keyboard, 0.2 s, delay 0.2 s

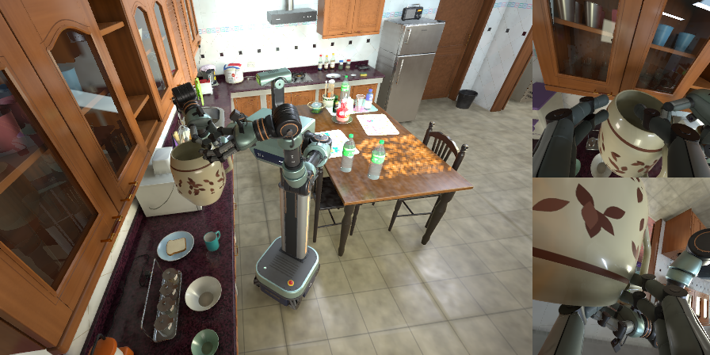R -201 421 717, 45 46 -76, 76 26 60, 2, tips 0 -10 145, 12 16 146, -12 3 141. L -189 369 623, -96 27 -2, -7 -18 98, 34, tips 0 26 145, 12 -25 146, -12 -25 146. Camera 1256, -4 61 79, 100 6 0

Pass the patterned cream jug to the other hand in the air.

R> x2 L> a25 f4 s4 k1 l2
